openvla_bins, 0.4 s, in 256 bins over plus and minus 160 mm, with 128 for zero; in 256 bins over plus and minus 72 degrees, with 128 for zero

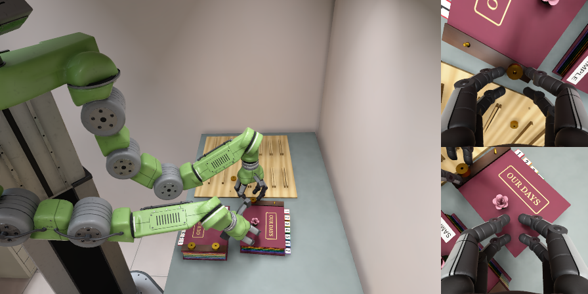R 97 285 1039, 49 42 77, 66 39 -64, 12, tips 18 -14 146, 18 14 147, -18 15 147, -18 -14 147. L 117 187 1182, 7 82 57, -94 26 -24, 30, tips 19 23 146, 18 -23 147, -18 -22 147, -18 23 147. Base. Camera 904, -7 -82 -57

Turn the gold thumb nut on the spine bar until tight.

128 128 128 128 128 128 24 128 128 128 128 128 128 128 127 127 128 128 128 126 128 127 127 119 122 61 128 128 128 128 128 128 128 128 128 128 128 128 128 128 128
